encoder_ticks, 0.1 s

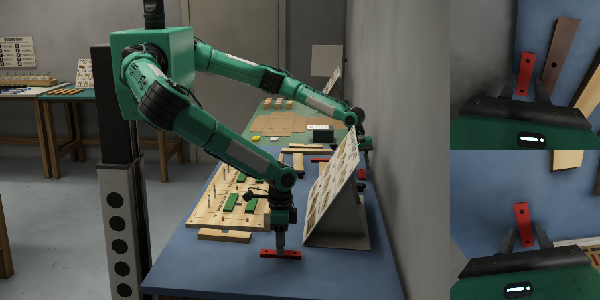R joints 79 64 -117 94 -99 53 34, 524 -453 31, 1 0 -100, 0 100 0, 45. L joints 69 20 -89 43 77 -62 -66, 792 241 34, 17 -1 -99, -99 3 -17, 40. Torso joints 796. Base. Camera 617 -1685 681, -18 94 -29, 98 18 -3
2948,2772,720,3112,917,2657,2438,45,2828,2275,1034,2534,2920,1346,1300,40,796,0,0,2048

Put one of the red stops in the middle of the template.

2942,2769,720,3107,915,2651,2438,45,2823,2269,1036,2522,2919,1352,1295,40,796,0,0,2048
